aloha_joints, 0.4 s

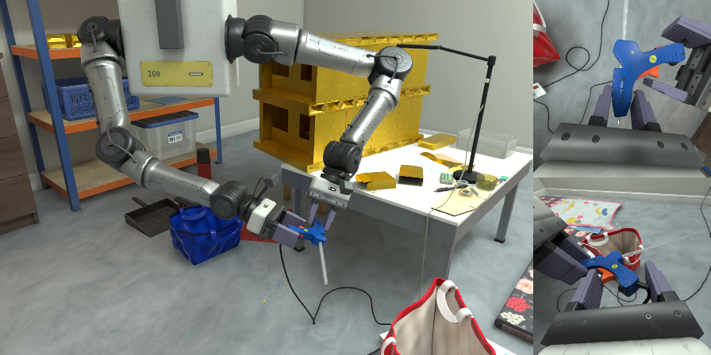R joints 41 -16 -86 57 -132 9 -13, 410 358 471, 21 92 -33, 98 -19 10, 66. L joints -29 79 -13 118 57 -26 -142, 343 411 462, 45 -31 -84, -4 -94 33, 32. Torso joints 13. Base. Camera 1218 382 936, -92 -10 -38, -11 99 -1
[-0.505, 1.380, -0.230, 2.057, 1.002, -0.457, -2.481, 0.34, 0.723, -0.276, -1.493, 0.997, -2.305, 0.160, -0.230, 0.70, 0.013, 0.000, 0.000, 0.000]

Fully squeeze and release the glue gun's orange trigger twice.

[-0.517, 1.382, -0.222, 2.066, 0.999, -0.458, -2.464, 0.00, 0.805, -0.285, -1.611, 0.969, -2.168, 0.098, -0.217, 0.98, 0.013, 0.000, 0.000, 0.000]
